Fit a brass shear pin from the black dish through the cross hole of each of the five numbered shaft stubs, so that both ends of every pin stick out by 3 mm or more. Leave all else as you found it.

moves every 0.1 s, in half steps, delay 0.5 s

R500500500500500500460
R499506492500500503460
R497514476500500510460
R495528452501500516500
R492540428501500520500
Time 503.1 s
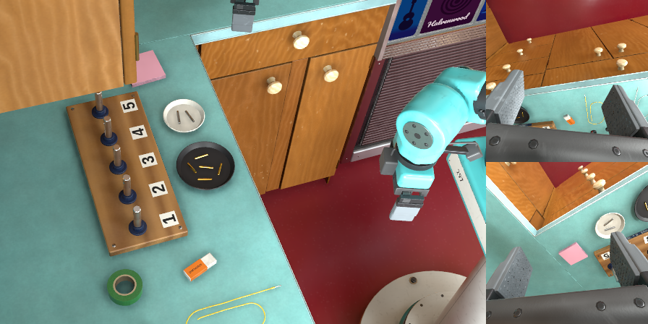C555 R524771526500600501497501400094 L591776428500600500498500400094

R489548414500500524460
R490550410500500527460
R490552410500500527460
R490554410500500524460
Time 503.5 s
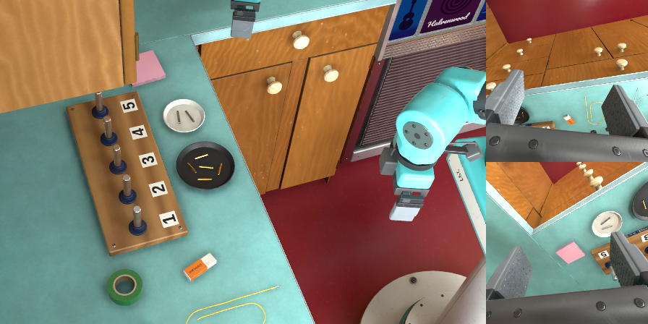C555 R523773522495600501497501400094 L592776428500600500498500400094

R489554409500502524460
R489554409500502527463
R489554414500500527500
R492556418500498524500
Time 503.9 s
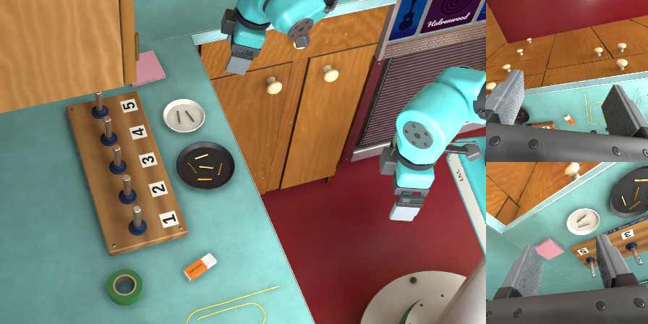C555 R521784504477597502497501400060 L591776428501600500498500400094

R494556429500500524500
R495552445500500524500
R497548456499500522500
R498536472500500517500
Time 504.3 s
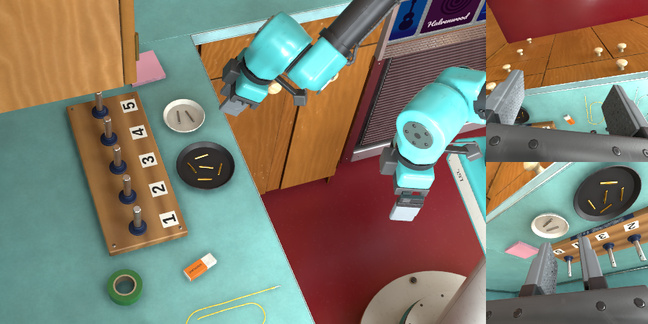C555 R519796484459591503496501400024 L592776428501600500498500400094

R497524483498500513500
hold
hold
hold
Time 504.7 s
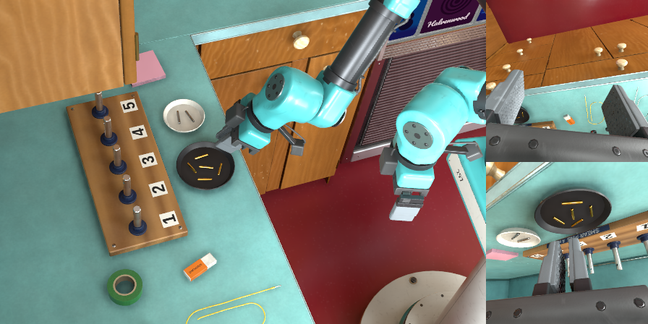C555 R517807470444583503496501400009 L591776428500600500498500400094

R500500500
R497502500
R489508502502500501500
R478514507
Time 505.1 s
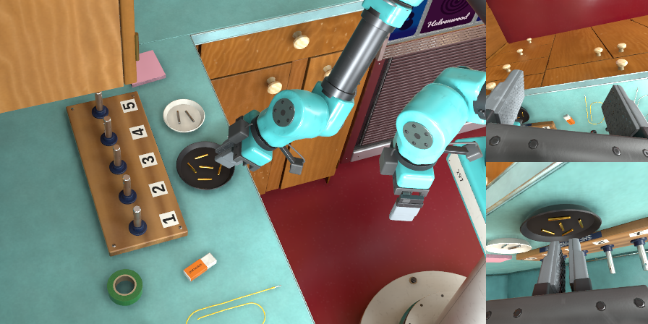C555 R517811466438579503496500400009 L592776428500600500498500400094

R467524509
R461532510
R473530508
R489524505
R497516500
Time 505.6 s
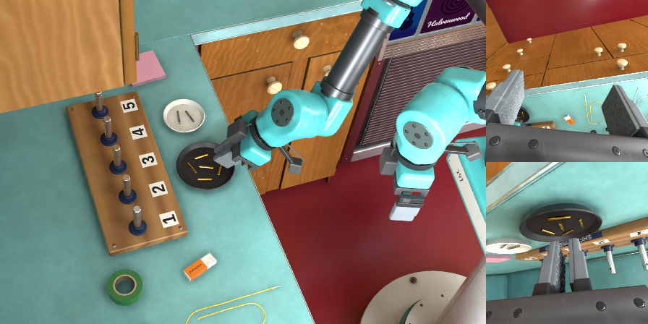C555 R516812467438578503496500400009 L592776428500600500498500400094

R500508500
hold
R500502500500502500491
hold
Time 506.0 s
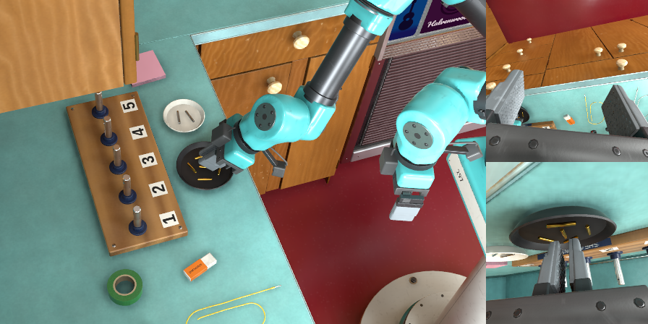C555 R509818468438578503496500400009 L591776428500600500498500400094

R500500500501500496500
R499500502500500490500
R500502500500500490500
hold
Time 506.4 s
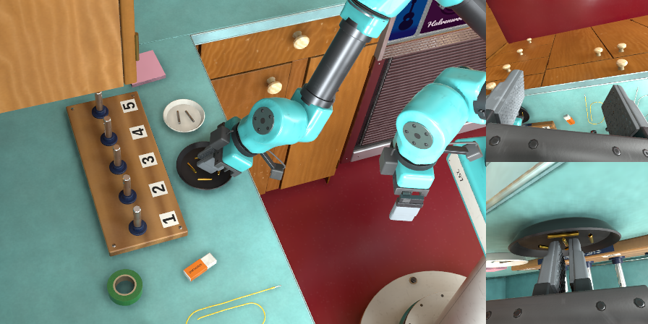C555 R509820469438578503496500400009 L591776428500600500498500400094

hold
R498496499
R496482495
R492466487500498500500
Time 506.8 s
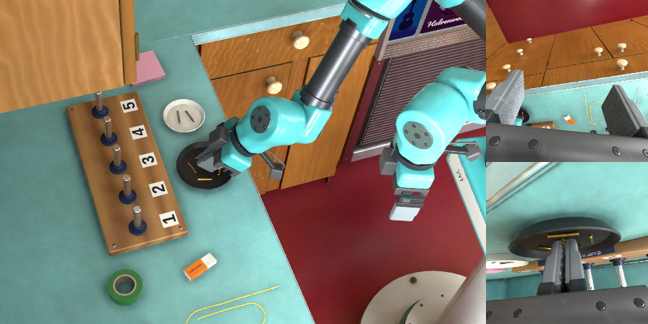C555 R509820469441580503495500400003 L592776428500600500498500400094

R478454465500490500500
R464446440500484500500
R454452423500480500500
R450458415500478500500
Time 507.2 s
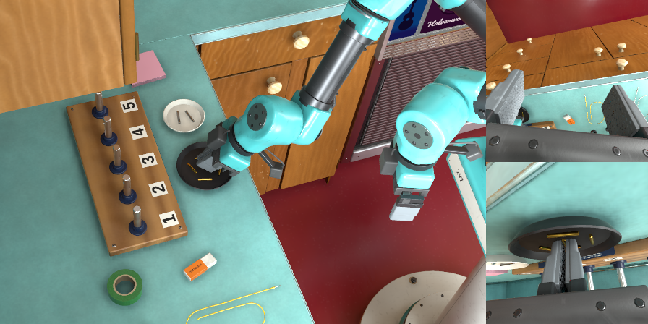C555 R509820468442582503495501400003 L591776428500600500498500400094

R446462413500478500500
R448464414500476503500
R451470424500476503500
R457474440499478502500
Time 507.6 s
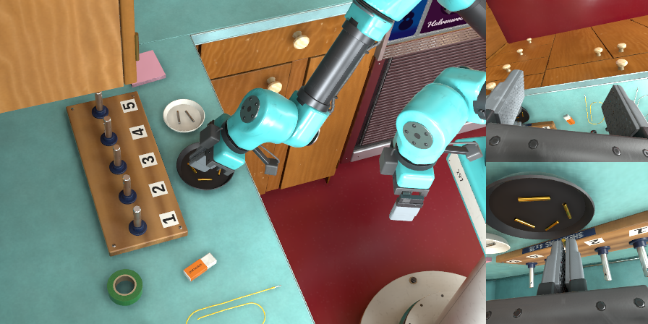C555 R504811461442582499502500400003 L591776428500600500498500400094

R465486463500482500500
R475494480500486500500
R489498492
hold
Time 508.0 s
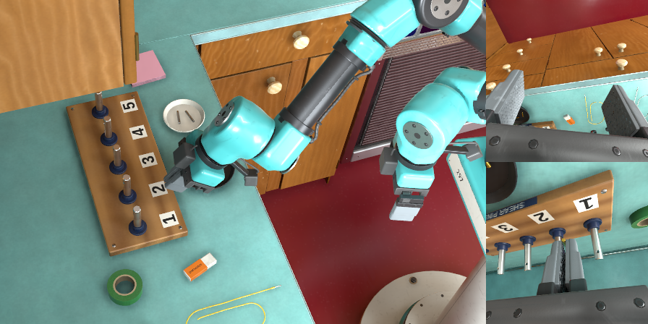C555 R493803443443582489519500402003 L591776428500600500498500400094

hold
hold
R497502500
R497508500
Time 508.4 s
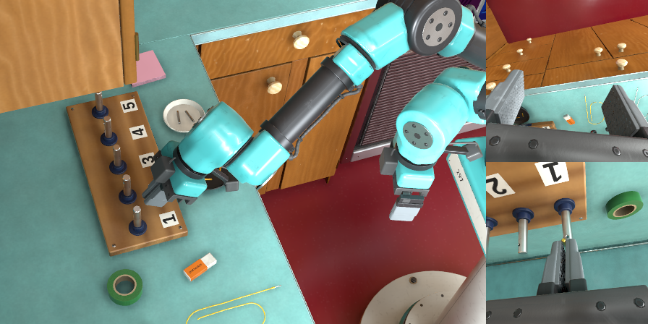C555 R485799433445582481532500405003 L591776428500600500498500400094

R497512500
R497510500500498500500
R498510499
R498512499
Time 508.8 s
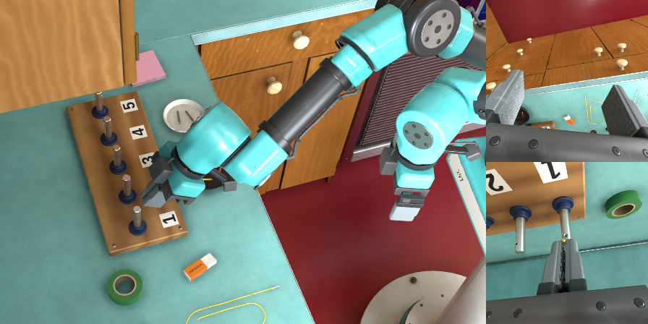C555 R485799433445581481533500406003 L592776428500600500498500400094

R497512498
R496508499
R496506499
hold
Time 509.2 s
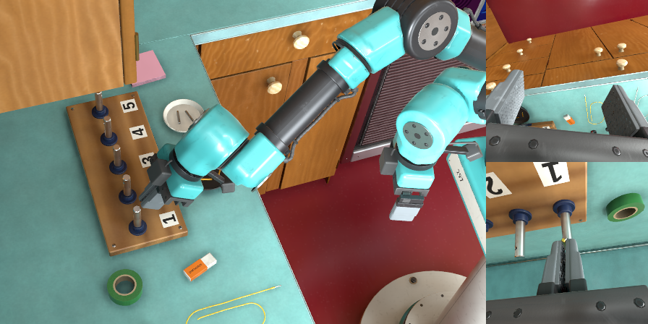C555 R484801433445581481533500406003 L592776428500600500498500400094

R497500498
hold
R497500498
R496500499
